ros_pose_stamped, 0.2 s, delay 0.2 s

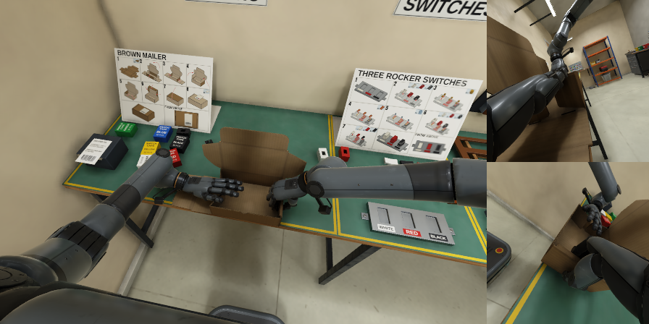R 475 -54 847, -1 -5 -100, 4 100 -5, 5, tips 17 42 121, 25 63 123, 6 64 123, -14 65 120. L 457 155 822, -22 -63 -75, -18 78 -60, 28, tips 58 -103 74, 33 -142 96, 6 -153 101, -22 -145 96. Base. Head 10 52. Camera 122 12 1514, 61 11 -79, 17 -98 0
right_pose: {position: {x: 0.4747, y: -0.0545, z: 0.8466}, orientation: {x: -0.022, y: -0.999, z: 0.025, w: 0.004}}
right_gripper: {position: 0.0045}
right_thumb: {thumb_x: 0.0166, thumb_y: 0.0423, thumb_z: 0.1210}
right_index: {index_x: 0.0250, index_y: 0.0627, index_z: 0.1232}
right_middle: {middle_x: 0.0056, middle_y: 0.0639, middle_z: 0.1234}
right_ring: {ring_x: -0.0142, ring_y: 0.0649, ring_z: 0.1202}
left_pose: {position: {x: 0.4570, y: 0.1552, z: 0.8221}, orientation: {x: 0.051, y: -0.933, z: 0.329, w: 0.135}}
left_gripper: {position: 0.0279}
left_thumb: {thumb_x: 0.0579, thumb_y: -0.1033, thumb_z: 0.0739}
left_index: {index_x: 0.0333, index_y: -0.1424, index_z: 0.0963}
left_middle: {middle_x: 0.0056, middle_y: -0.1531, middle_z: 0.1014}
left_ring: {ring_x: -0.0219, ring_y: -0.1449, ring_z: 0.0964}
base: {forward: 0.0000, left: 0.0000, turn_left: 0.000}
head: {pan: 0.175, tilt: 0.907}

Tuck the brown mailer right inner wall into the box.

right_pose: {position: {x: 0.4756, y: -0.0528, z: 0.8455}, orientation: {x: -0.021, y: -0.999, z: 0.025, w: 0.005}}
right_gripper: {position: 0.0092}
right_thumb: {thumb_x: 0.0163, thumb_y: 0.0397, thumb_z: 0.1214}
right_index: {index_x: 0.0250, index_y: 0.0650, index_z: 0.1235}
right_middle: {middle_x: 0.0056, middle_y: 0.0661, middle_z: 0.1236}
right_ring: {ring_x: -0.0142, ring_y: 0.0682, ring_z: 0.1197}
left_pose: {position: {x: 0.4565, y: 0.1559, z: 0.8159}, orientation: {x: 0.054, y: -0.933, z: 0.328, w: 0.141}}
left_gripper: {position: 0.0282}
left_thumb: {thumb_x: 0.0571, thumb_y: -0.1034, thumb_z: 0.0743}
left_index: {index_x: 0.0332, index_y: -0.1422, index_z: 0.0966}
left_middle: {middle_x: 0.0056, middle_y: -0.1522, middle_z: 0.1017}
left_ring: {ring_x: -0.0207, ring_y: -0.1432, ring_z: 0.0978}
